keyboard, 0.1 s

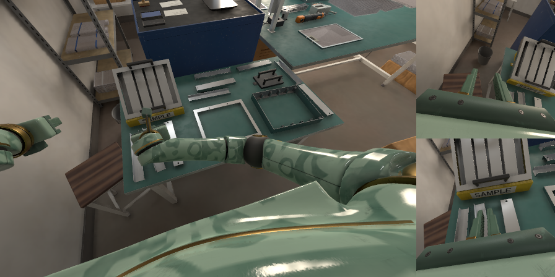R -216 473 326, -33 61 72, 91 1 41, 9. L -451 338 249, -37 59 72, 89 0 45, 36. Base. Head -17 59. Camera 565, 0 86 52, 100 0 0

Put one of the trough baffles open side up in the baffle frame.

B -11 3 0.5
